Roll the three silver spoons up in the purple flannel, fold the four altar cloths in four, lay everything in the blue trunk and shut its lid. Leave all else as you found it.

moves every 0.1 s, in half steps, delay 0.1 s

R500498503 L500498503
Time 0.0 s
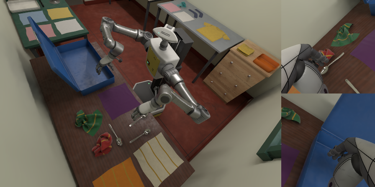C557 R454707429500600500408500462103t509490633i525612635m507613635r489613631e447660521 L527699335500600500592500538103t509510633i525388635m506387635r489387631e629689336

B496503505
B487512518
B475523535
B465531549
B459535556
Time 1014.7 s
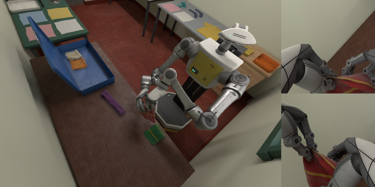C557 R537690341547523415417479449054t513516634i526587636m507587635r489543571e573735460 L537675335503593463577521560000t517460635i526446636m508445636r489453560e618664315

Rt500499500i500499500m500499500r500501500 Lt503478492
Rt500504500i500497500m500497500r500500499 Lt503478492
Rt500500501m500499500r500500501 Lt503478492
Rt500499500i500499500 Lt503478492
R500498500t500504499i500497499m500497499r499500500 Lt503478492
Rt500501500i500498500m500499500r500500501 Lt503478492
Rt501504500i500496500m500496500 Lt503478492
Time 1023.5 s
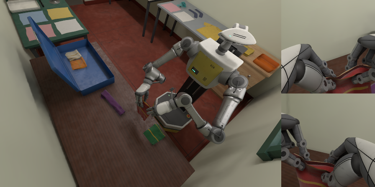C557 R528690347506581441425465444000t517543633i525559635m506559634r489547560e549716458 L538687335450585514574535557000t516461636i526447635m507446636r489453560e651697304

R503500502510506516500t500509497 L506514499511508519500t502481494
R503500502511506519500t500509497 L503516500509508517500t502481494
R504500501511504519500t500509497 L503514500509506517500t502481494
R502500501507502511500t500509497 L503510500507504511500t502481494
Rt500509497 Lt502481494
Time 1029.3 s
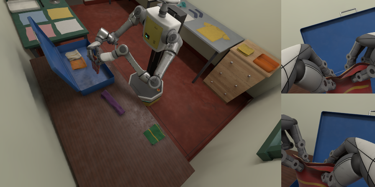C557 R424693449507578438426462444000t517543633i525559635m506559634r489547560e448719565 L436689438447584508572541556000t516461636i526447635m507446636r489453560e547699410

Rt500509497 Lt502481494 B506460500
Rt500509497 Lt502481494 B504466500
Rt500509497 Lt502481494 B503472500
Rt500509497 Lt502481494 B503479500
Rt500509497 Lt502481494 B502486500
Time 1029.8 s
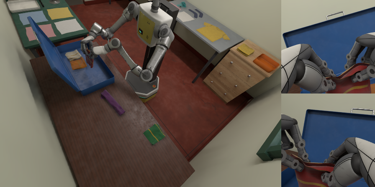C557 R411693463507578438426462444000t517543633i525559635m506559634r489547560e435719577 L422689451447584508572541556000t516461636i526447635m507446636r489453560e535699422

Rt500509497 Lt502481494
Rt500509497 Lt502481494
Rt500509497 Lt502481494
Rt500509497 Lt502481494
Rt500509497 Lt502481494
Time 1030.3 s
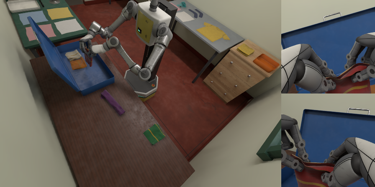C557 R410693464507578438426462444000t517543633i525559635m506559634r489547560e434719578 L421689452446584508572541556000t516461636i526447635m507446636r489453560e534699423

Rt500509497 Lt502481494
Rt500509497 Lt502481494
Rt500509497 Lt502481494
Rt500509497 Lt502481494
Rt500509497 Lt502481494
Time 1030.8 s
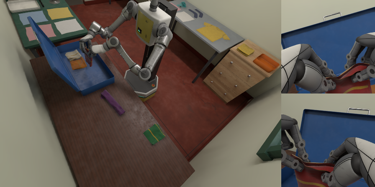C557 R410693464507578438426462444000t517543633i525559635m506559634r489547560e434719578 L421689453446584508572541556000t516461636i526447635m507446636r489453560e534699423

Rt500509497 Lt502481494
Rt500509497 Lt502481494
Rt500509497 Lt502481494
Rt500509497 Lt502481494
R494500498t500509497 L492500497t502481494
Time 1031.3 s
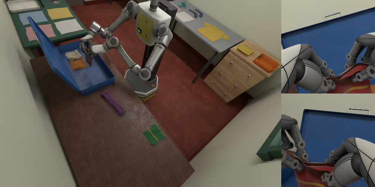C557 R410693464507578438426462444000t517543633i525559635m506559634r489547560e434719578 L421689453446584508572541556000t516461636i526447635m507446636r489453560e534699423

R477504487t500509497 L477504487t502481494
R462508480500502500500t500509497 L462508480500502500500t502481494
R459510478t500509497 L457510477t502481494
R460508479500502500500t500509497 L459510478500502500500t502481494
R462508480500502500500t500509497 L462508480499502502500t502481494
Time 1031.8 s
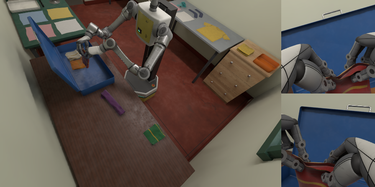C557 R402695460507579439426463444000t517543633i525559635m506559634r489547560e433716575 L413691448447584509573540555000t516461636i526447635m507446636r489453560e530698424

R464510482500502500500t500509497 L465510480t502481494
R468512482500502500500t500509497 L466512481499502502500t502481494e485492503
R471512482t500509497 L468512482t502481494
R472514483500502500500t500509497 L471512482t502481494
R476514486t500509497 L477514484502500501500t502481494
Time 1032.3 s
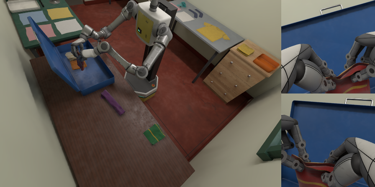C557 R393699454507579439425464445000t517543633i525559635m506559634r489547560e431714572 L403695443447584509574541554000t516461636i526447635m507446636r489453560e527696426

R480514487501500498500t500509497 L480514484t502481494
R481514488t500509497 L481514485500500500500t502481494
R481516488t500509497 L481516488t502481494
R481518488500502500500t500509497 L483516489500500500500t502481494
R483516486501502498500t500509497 L484518488t502481494
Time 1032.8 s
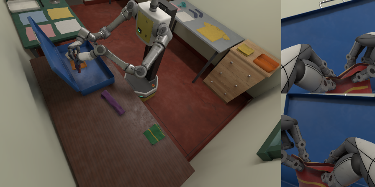C557 R387704451507579440425465444000t517543633i525559635m506559634r489547560e431713569 L397699439447584510574540554000t516461636i526447635m507446636r489453560e524697427

R484516488t500509497 L484518488501500498500t502481494
R486518489501500498500t500509497 L486518489t502481494
R486522492t500509497 L486518489501500498500t502481494
R486520492501500498500t500509497 L487522490t502481494
R489522491t500509497 L489522491501500498500t502481494
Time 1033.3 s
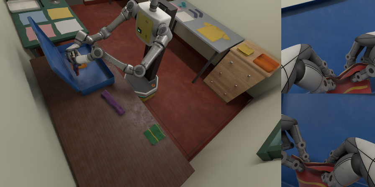C557 R382709447509580441424467444000t517543633i525559635m506559634r489547560e431712566 L393705436449585511575538554000t516461636i526447635m507446636r489453560e522697429

R491522493501500498500t500509497 L491522493t502481494
R492522494t500509497 L492522494501500498500t502481494e492496504
R494522495501500498500t500509497 L495522496502500497500t502481494
R497520498t500509497 L498518496t502481494
Rt500509497 Lt502481494
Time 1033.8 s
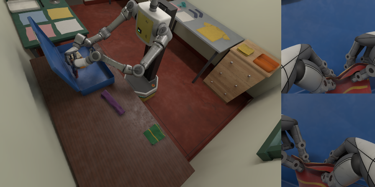C557 R380716445510581442423469444000t517543633i525559635m506559634r489547560e431712565 L390711434450586512576536555000t516461636i526447635m507446636r489453560e521697430

Rt500509497 Lt502481494
Rt500509497 Lt502481494
Rt500509497 L502498501t502481494
Rt500509497 Lt502481494
Rt500509497 Lt502481494
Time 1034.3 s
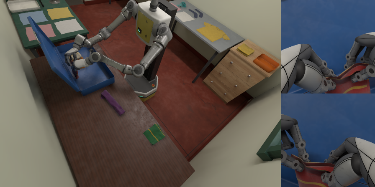C557 R379716445510581442423469444000t517543633i525559635m506559634r489547560e432712565 L390712434450586512576536555000t516461636i526447635m507446636r489453560e521697430

Rt500509497 Lt502481494
R502500501t500509497 L502500501t502481494
R502510501t500509497 L503510500t502481494
R502520501t500509497 L503520500t502481494
R502524501t500509497 L502524501t502481494
R503522502500502500500t500509497 L502520501t502481494
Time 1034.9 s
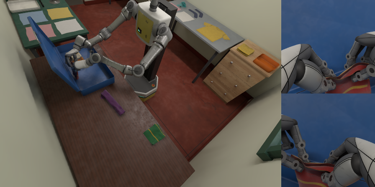C557 R379720445510581442423469444000t517543633i525559635m506559634r489547560e433713565 L390716434450586512576536555000t516461636i526447635m507446636r489453560e521699431

R505520504501502498500t500509497 L504520501t502481494
R505518504t500509497 L508520503t502481494
R508516506502500497500t500509497 L511518509t502481494
R511516509502500497500t500509497 L514516511501500498500t502481494
R514514511502500497500t500509497 L517516514t502481494
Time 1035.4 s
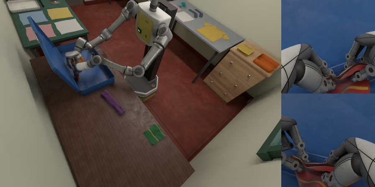C557 R381725446511581443422471444000t517543633i525559635m506559634r489547560e434715566 L391721435451586512576535555000t516461636i526447635m507446636r489453560e523703433

R514514511504500495500t500509497 L519516512501500498500t502481494
R513514510504500495500t500509497e497500508 L517516511501500498500t502481494
R513514510502500497500t500509497 L515516510t502481494
R513514510502500497500t500509497 L515518510501500498500t502481494
R513514510504500495500t500509497 L516516512t502481494
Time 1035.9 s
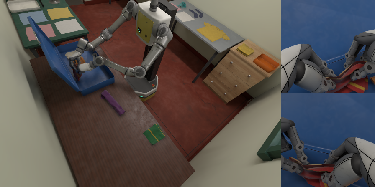C557 R384730449514582445421475443000t517543633i525559635m506559634r489547560e435717568 L395726438452587513576534556000t516461636i526447635m507446636r489453560e526707434

R513514510t500509497 L516516512501500498500t502481494
R513514510502500497500t500509497 L517516511t502481494
R513514510502500497500t500509497 L515516510501500498500t502481494
R514512508504500495500t500509497 L515514510t502481494
R513512510t500509497 L516516512501500498500t502481494e508504499
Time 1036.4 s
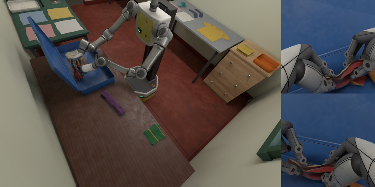C557 R387734451517583447420480443000t517542633i525559635m506559634r489547560e437719570 L399731440453587514576532556000t516461636i526447635m507446636r489453560e529710435

R513512510502498497500t500509497 L517516511501500498500t502481494e508504499
R514512511501498496500t500509497 L517514511501500498500t502481494
R514510511502500494500t501509497 L517514511t502481494
R514508511t501509497 L517514511502502497500t502481494
R514508511502500497500t501509497 L517514511t502481494
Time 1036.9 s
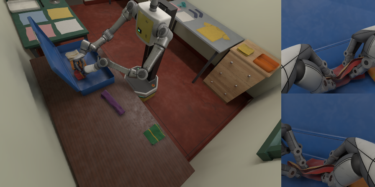C557 R391737453520583449420484442000t517542633i525559635m506559634r489547560e438721572 L403735443454588515577530556000t516461636i526447635m507446636r489453560e533713435

R514510511502500497500t501510497 L519514512t502481494
R514508511504500495500t501510497 L519514512501500498500t502481494
R514506511t501510497 L519514512t502481494
R514504511502500497500t501510496 L519512512500500497500t502481494
R516506512502500497500t501510496 L519512512500500497500t502481494
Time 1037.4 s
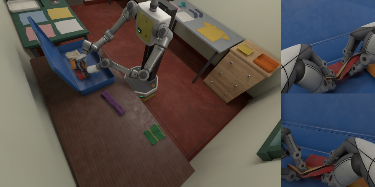C557 R395740456523584451420488442000t517542634i525559635m506559634r489547560e440723574 L407739446455588516577529556000t516461636i526447635m507446636r489453560e536716436

R513504513502500497500t501510496 L517510511501500498500t502481494
Rt501510497 L511508506501500498500t502481494
Rt501510497 Lt502481494
Rt501511497 L502500501t502481494
Rt501511497 Lt502481494
Rt501510497m500496499 Lt502482494i497508497
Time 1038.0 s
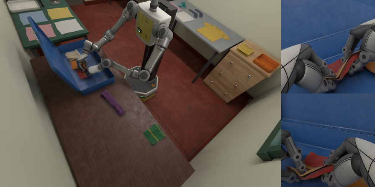C557 R396741457524584452419490442001t517542634i525558635m506559634r489547560e440724575 L409741448456588517578528557000t516461636i526447635m507446636r489453560e537717437

Rt500507498i500498499m500498500r500498503 Lt502487496i498503499m499503497r500502503
R500496503t500500499i500502500m501502500r500497507 L504498501t501491498i499499500m500500499r500501505
Rt499496500i500505501m501505501r500498506 Lt500498499i500491501m500494499r500502507
R502496501m501504501r500498507 L504498501t501495499i500496500m500497500r500501506
R503496502t499493501i500506501m500505501r500499505 L505498504t500499498i500491499m500495499r500501505
Rt499497500i500503500m500502500 L505498504t501497499i500494498m500499500r500501504
